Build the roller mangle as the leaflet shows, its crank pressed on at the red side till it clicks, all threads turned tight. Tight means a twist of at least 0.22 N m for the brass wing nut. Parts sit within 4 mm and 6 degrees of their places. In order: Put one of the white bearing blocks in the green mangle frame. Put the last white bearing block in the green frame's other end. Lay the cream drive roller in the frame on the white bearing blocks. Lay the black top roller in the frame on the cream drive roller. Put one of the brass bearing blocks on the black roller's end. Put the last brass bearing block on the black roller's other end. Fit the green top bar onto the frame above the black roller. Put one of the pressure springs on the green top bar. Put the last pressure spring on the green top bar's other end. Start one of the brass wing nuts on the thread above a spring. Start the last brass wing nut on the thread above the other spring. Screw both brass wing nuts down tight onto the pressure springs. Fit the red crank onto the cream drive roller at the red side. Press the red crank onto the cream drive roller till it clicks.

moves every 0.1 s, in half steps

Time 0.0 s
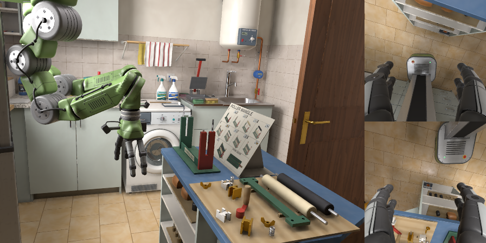C513 R461585471500600500448500586126t518426647i518574647m482574647r482426647e391547490 L446585560500600500552500414126t518574647i518426647m482426647r482574647e371537570

R498498499 L498498501t500499500i500501500m500501500r500499500
R511502499498508499500t500506500i500494500m500494500r500506500 L494498515500496500500t500494500i500506500m500506500r500494500
R530506498499518498500t500512500i500489500m500489500r500511500e525506493 L485496535500490500500t500488500i500512500m500512500r500488500
R555512498497534497500t500511500i500489500m500489500r500511500e543506488 L477492564500482500500t500489500i500512500m500512500r500488500
R580518499495550494500t500509499i500489499m500489499r500511499e565510484 L472490588500476500500t500491500i500511500m500511500r500489500
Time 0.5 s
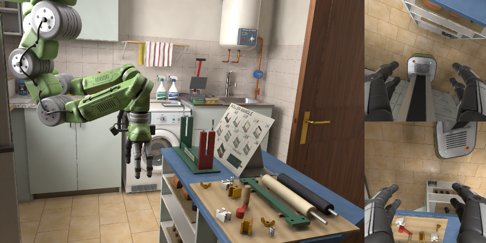C513 R471587471501600498466502594109t518438647i518562647m482562647r482438647e397548489 L443584570500600500560500420108t518562647i518438647m482438647r482562647e368537572

R597522497494558492500t500506500i500489500m500489500r500511500 L468488601500474500500t500494500i500511500m500511500r500489500
R606522496495562490500t500505500i500489500m500489500r500511500 L466488607500472500500t500495500i500511500m500511500r500489500
R610522495495566490500t500505500i500488500m500488500r500512500 L466488609502470501500t500495500i500511500m500511500r500489500
R610522495495566488500t500507500i500489500m500489500r500511500 L466488609502470501500t500493500i500511500m500511500r500489500
R608522494496566486500t500508500i500489500m500489500r500511500 L464488608501470502500t500492500i500511500m500511500r500489500
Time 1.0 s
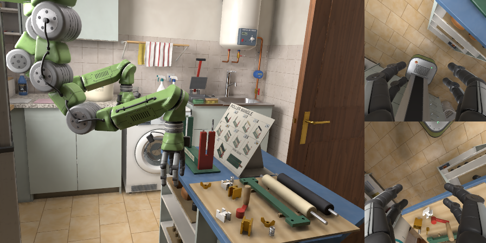C513 R501594469505599491526507596083t518447647i518546647m482546647r482454647e421552485 L434581599501600499580499439082t518553647i518454647m482454647r482546647e362536576

R607522496496566484500t500508500i500488500m500488500r500512500 L463486610501470502500t500491500i500511500m500511500r500489500
R606522496496564484500t500509500i500488500m500488500r500512500 L463486610502472501500t500491500i500512500m500512500r500488500
R604520495498562485500t500509500i500488500m500488500r500512500 L463488610502470501500t500491500i500512500m500512500r500488500
R593520496498556485500t500509500i500495500m500495500r500505500 L463488610502470501500t500492500i500512500m500512500r500488500
R578520498498546485500t500510500i500495500m500495500r500505500 L465486611502470501500t500490500i500513500m500513500r500487500
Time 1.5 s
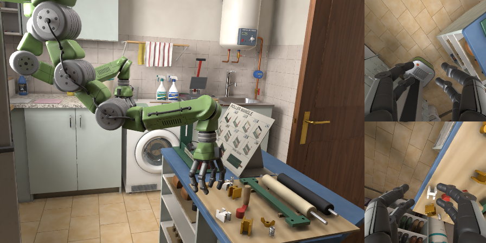C513 R529601468509598484574504567055t518461647i518532647m482532647r482468647e444547484 L425577629500600499593499464052t518539647i518471647m482471647r482529647e364534583

R554526499500534487500t500512500i500496500m500496500r500504500 L465486611502470501500t500488500i500513500m500513500r500487500
R530532498500520492500t500505499i500491498m500491498r500509498 L463488610502472501500t500488500i500511500m500511500r500489500
R511532499500510494500t500519494i500469489m500469489r500531489 L461488610502472501500t500487500i500506500m500506500r500494500
R502526499t500503500i500501500m500501500r500499500 L460486607502470501500t500487500i500504500m500504500r500496500
R496516499501500498500t500514497i500486496m500486496r500514496 L454484605502468501500t500494498i500510497m500510497r500490497
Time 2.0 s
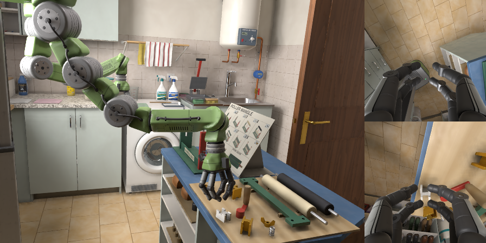C513 R535609468511598482583500556023t518477645i518516643m482516643r482484643e451544484 L415574659500600499600500492020t518520647i518483647m482483647r482517647e369530598

Rt500494503i500516505m500516505r500484505 L447486601502468501500t500481492i500529486m500529486r500471486
L433486591502466501500t500498499i500502499m500502499r500498499
R498498499 L422486581502466501500t500500502i500492503m500492503r500508503
L409486567502466501500i500485506
L401486554502466501500
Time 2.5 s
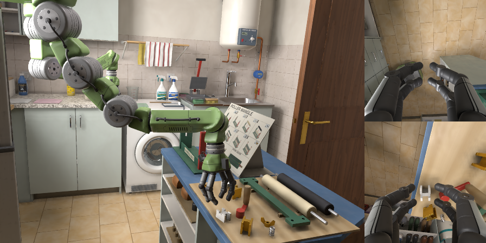C513 R535609468512598483583500556039t518472647i518527647m482527647r482473647e451544484 L394571681500600499597500524014t518516646i518486646m482486646r482514646e366526612

L392488539502468501500
L390488528502468501500i500499500
L388490519502470501500m500499500r500501500
R498500499 L388492513501472502500
L397490511499474502500
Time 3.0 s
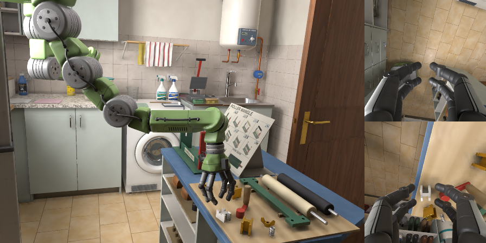C513 R535610468512598483583500556040t518472647i518528647m482528647r482472647e451544484 L364568688500600500586500551016t518516647i518484647m482484647r482516647e355525614

L412492509499476502500
L431494507499482502500
L450496506500488500500
L472496502502494501500
L490498499
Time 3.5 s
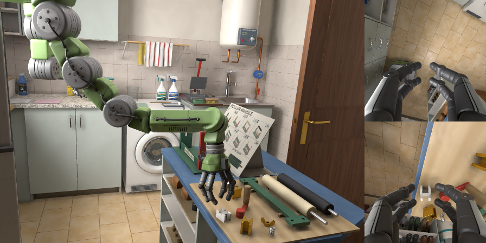C513 R535609468512598483583500556040t518472647i518528647m482528647r482472647e451544484 L350567690500600500579500561016t518516647i518484647m482484647r482516647e349524615

hold
hold
hold
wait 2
R496496499 L497498497
hold
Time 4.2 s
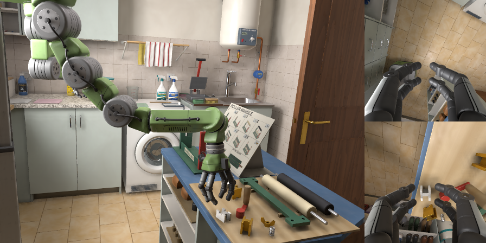C513 R535609468512598483583500556040t518472647i518528647m482528647r482472647e451544484 L350567690500600500579500561016t518516647i518484647m482484647r482516647e349524615

hold
R499502498
R499514498
R501528498
R501534498
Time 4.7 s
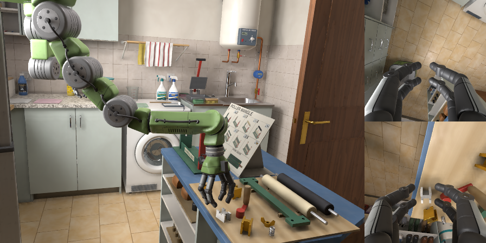C513 R535613468512598483583500556040t518472647i518528647m482528647r482472647e451544484 L350567690500600500579500561016t518516647i518484647m482484647r482516647e349524615

R500532500500498500500t500503500i500497500m500497500r500503500
R498526499t500505500i500495500m500495500r500505500
R498518499t500505500i500495500m500495500r500505500
R496510499t500505500i500495500m500495500r500505500
Rt500501500i500498500m500498500r500502500
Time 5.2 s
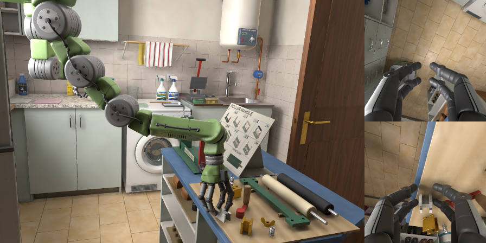C513 R535619468512598483583500556029t518478647i518523647m482523647r482477647e452544484 L350567690500600500579500561016t518516647i518484647m482484647r482516647e349524615

Rt500512496i500483494m500482494r500518494
Rt500525489i500465482m500464482r500536482
Rt500534480i500454469m500452468r500547468
Rt500492504i500511505m500499501r500501501
Rt500488505i500517508
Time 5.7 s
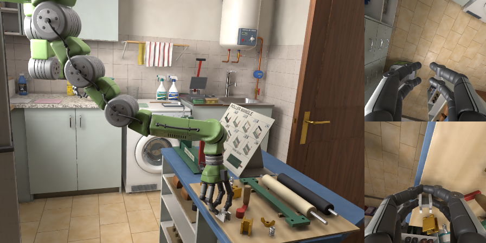C513 R535619468512598483583500556000t518492642i518503639m482520646r482481646e452544484 L350567690500600500579500561016t518516647i518484647m482484647r482516647e349524615

Rt500488505i500517508
hold
R499496498m500497499
R498476499m500496499r500503499
R498454501t500501500r500504499
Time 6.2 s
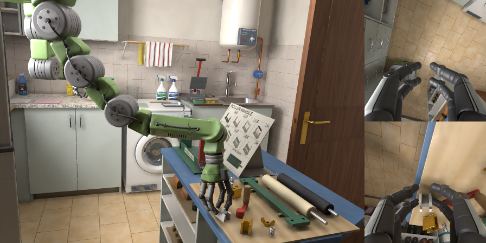C513 R535617468512598483583500557023t518480647i518519647m482521647r482479648e451544484 L350567690500600500579500561016t518516647i518484647m482484647r482516647e349524615

R497440516502494501500m500496499
R496432534501486502500m500495499r500505499
R492432562501474502500m500495498r500505498
R488436588501466502500
R487436600501460502500m500494498r500506498
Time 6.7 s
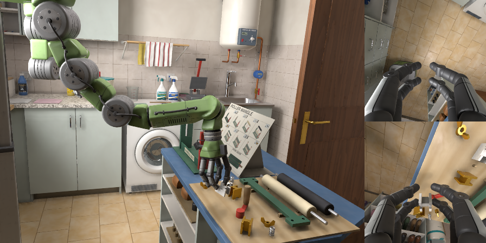C513 R534600481514598486571500570022t518481646i518519647m482521647r482479647e448545489 L350567690500600500579500561016t518516647i518484647m482484647r482516647e349524615

R486436602501458502500
R486436602504458501500
R486436602504460501500m500494498r500507498
R486438602502458501500m500493498
R488438603500458500500
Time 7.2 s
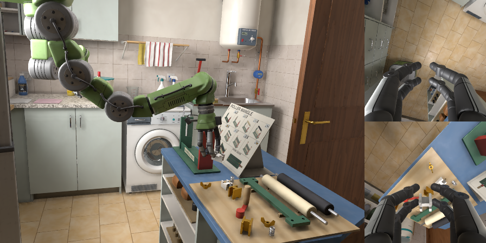C513 R530582509518598494539499592022t518482646i518519647m482521647r482479647e447543498 L350567690500600500579500561016t518516647i518484647m482484647r482516647e349524615

R486436602500458500500r500508498
R487436600501460498500m500492498
R487436600501460496500
R487438600501458496500r500509497
R486440596501460498500
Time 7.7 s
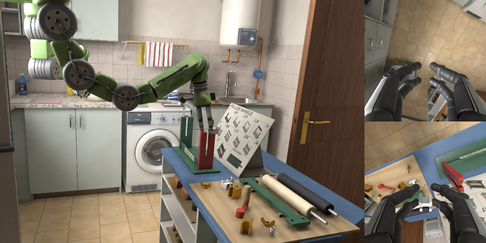C513 R527565538521598501500499600022t518482646i518519647m482521647r482479647e449535509 L350567690500600500579500561016t518516647i518484647m482484647r482516647e349524615

R488442590501464496500m500491498
R490452574501470496500 L499498498
R491464558501476496500r500509497
R495484538501482498500m500490497
R496504522501488498500r500510497
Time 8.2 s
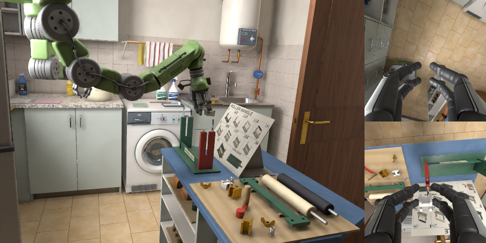C513 R525555558523597506474500596022t518482646i518519647m482521647r482480647e451528519 L350567690500600500579500561016t518516647i518484647m482484647r482516647e349524615

R497514510
R498518499m500489496
R499510496
R499504496
Rm500489496r500511497
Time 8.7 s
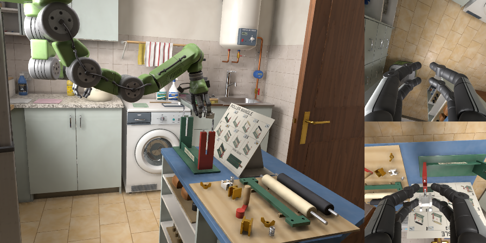C513 R525558560524597507471500596022t518482646i518519647m482520647r482480647e450530519 L350567690500600500579500561016t518516647i518484647m482484647r482516647e349524615

hold
hold
Rm500489496r500512497
Rm500488496
R500498494
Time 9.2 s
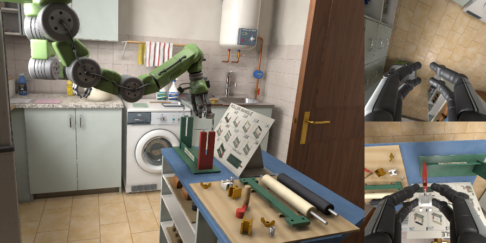C513 R525558560524597507471500596022t518482646i518519647m482520647r482479647e450530519 L350567690500600500579500561016t518516647i518484647m482484647r482516647e349524615

Rr500513496
hold
hold
R499508498500500492500r500514495
R499520498501500484500
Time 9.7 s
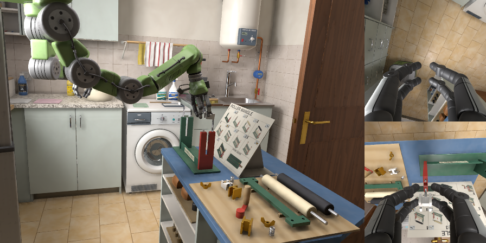C513 R525559559527596507471501596022t518482646i518519647m482520647r482480647e449531518 L350567690500600500579500561016t518516647i518484647m482484647r482516647e349524615

R499532498503500484500
R499538496503500490500m500487496r500514495
R499548496
R499552496
R499544498r500515495
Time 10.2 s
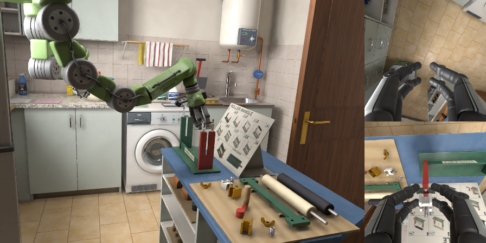C513 R525571559533594508472502596022t518482646i518519647m482520647r482480647e444539516 L350567690500600500579500561016t518516647i518484647m482484647r482516647e349524615

R499532498
R499526498m500486496
R499526496r500515494
R497534495501500496500
R497544495502500492500
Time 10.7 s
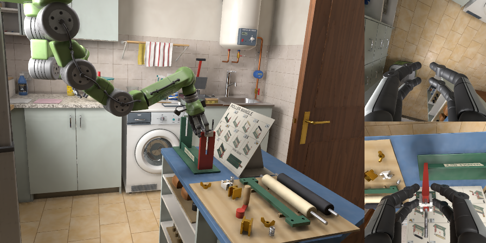C513 R525580559535593508472502596022t518482646i518519647m482521647r482481646e441543514 L350567690500600500579500561016t518516647i518484647m482484647r482516647e349524615

R499556498503500488500m500485495
R499562498504500487500m500484495
R499562498
R499562496
R499550496m500483494
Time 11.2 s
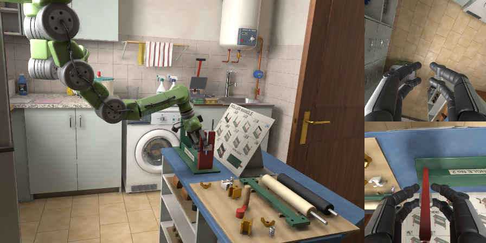C513 R525597559541591510472502596022t518482646i518519647m482521647r482481646e436549511 L350567690500600500579500561016t518516647i518484647m482484647r482516647e349524615

R499536498r500515495
R499526498
R499520498t500497500i500502499m500486494r500512495
R499510496t500491500i500508499m500492495r500506496
Ri500508500m500494496r500504497
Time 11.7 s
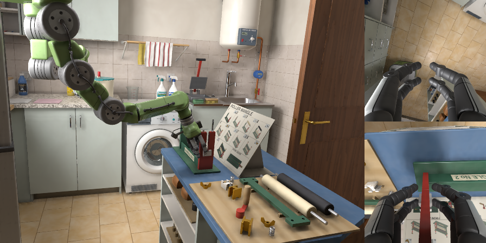C513 R525603559541591510472502596031t518476647i518523646m482520645r482480646e435550511 L350567690500600500579500561016t518516647i518484647m482484647r482516647e349524615

Rm500495497r500504497
Rm500496498r500502498
Rm500497499r500501499
Rm500499499r500500499
Rm500500499r500499500
Rm500501500r500498501
Rm500502501r500498501
Rm500502501r500496502
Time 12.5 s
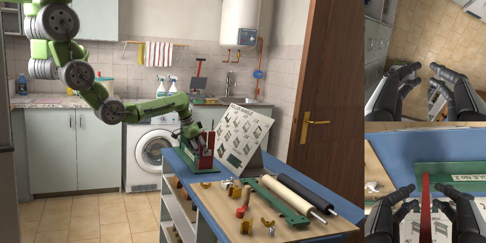C513 R525603559541591510472502596039t518473647i518527647m482523645r482477645e435550511 L350567690500600500579500561016t518516647i518484647m482484647r482516647e349524615

Rm500503501r500496501
Rm500504501
hold
hold
Rm500501501
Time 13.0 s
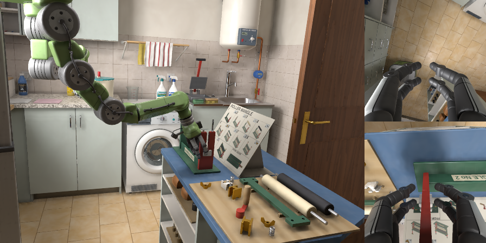C513 R525603559541591510472502596039t518473647i518527647m482527646r482473646e435550511 L350567690500600500579500561016t518516647i518484647m482484647r482516647e349524615

R499496498
R487482494
R472464490t500501500i500499500m500499500r500501501
R457452483503508503500t500505499i500493498m500493498r500506499
R444448477505518506500t500501500i500499500m500499500r500501500
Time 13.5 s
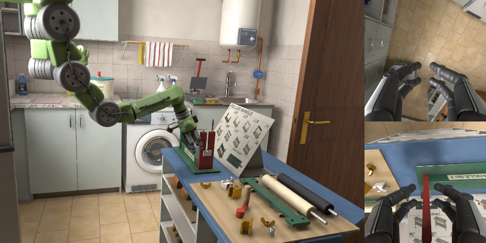C513 R518595557540591510476500597033t518475646i518524646m482524646r482476646e431552508 L350567690500600500579500561016t518516647i518484647m482484647r482516647e349524615

R434460468509534513500
R430478463512552522500
R428488462513564525500
R428492460513568525500
R426492459509570526500
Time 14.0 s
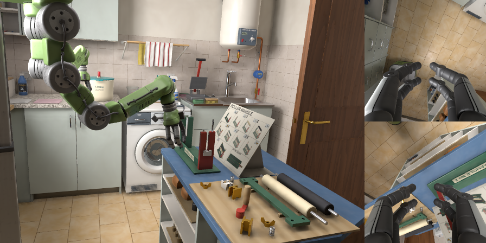C513 R498590547526597503529489595036t518474646i518526647m482526647r482474646e423554504 L350567690500600500579500561016t518516647i518484647m482484647r482516647e349524615

R425492459507572525500
R425492459504572522500
R426494459502572521500
R436496464499564518500
R448498470498552514500
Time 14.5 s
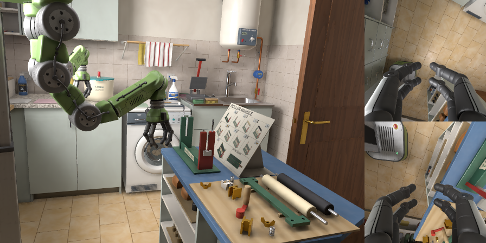C513 R479588537507600496581497559036t518474646i518526647m482526647r482474646e416554499 L350567690500600500579500561016t518516647i518484647m482484647r482516647e349524615

R466508482497534510500
R483518489498516506500
R493516494
hold
hold
